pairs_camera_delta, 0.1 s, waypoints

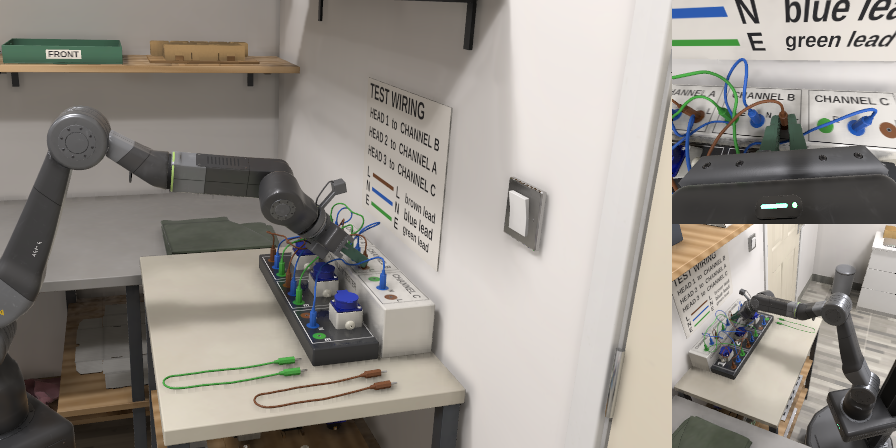R 47 70 1446, 67 52 53, 44 30 -85, 12. Base. Camera 636, 4 -95 -31

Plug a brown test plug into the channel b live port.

position x=+0 y=+2 z=+1 rotation rx=-0.9 ry=-0.2 rz=+0.5 grip=+12 | base forward=+1 left=-1 turn_left=+0.0
